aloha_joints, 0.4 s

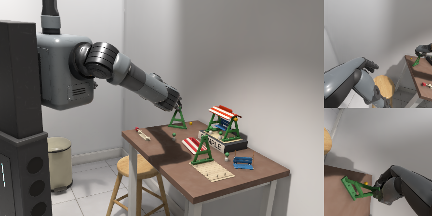R joints 50 34 -63 83 5 -72 34, 702 -143 112, 26 -59 -76, 93 36 4, 1, tips 16 38 123, 24 56 125, 6 56 124, -13 40 61. L joints -20 51 17 131 75 -59 35, 468 303 185, 5 -64 -77, -100 -9 1, 96, tips 17 13 122, 29 -106 123, 6 -107 125, -18 -107 121. Torso joints 657. Base. Camera -624 -963 579, 79 55 -29, 58 -81 5
[-0.352, 0.894, 0.294, 2.291, 1.302, -1.023, 0.607, 1.00, 0.017, 0.013, 0.122, 0.029, -0.106, 0.123, 0.006, -0.107, 0.125, -0.018, -0.107, 0.121, 0.873, 0.585, -1.102, 1.455, 0.095, -1.262, 0.589, 0.02, 0.016, 0.038, 0.123, 0.024, 0.056, 0.125, 0.006, 0.056, 0.124, -0.013, 0.040, 0.061, 0.657, 0.000, 0.000, 0.000]

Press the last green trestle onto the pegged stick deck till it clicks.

[-0.352, 0.894, 0.294, 2.292, 1.302, -1.023, 0.607, 1.00, 0.017, 0.013, 0.122, 0.029, -0.106, 0.124, 0.006, -0.107, 0.125, -0.018, -0.107, 0.121, 0.877, 0.588, -1.097, 1.463, 0.101, -1.270, 0.583, 0.00, 0.022, 0.073, 0.104, 0.022, 0.035, 0.116, 0.006, 0.040, 0.115, -0.013, 0.041, 0.058, 0.657, 0.000, 0.000, 0.000]
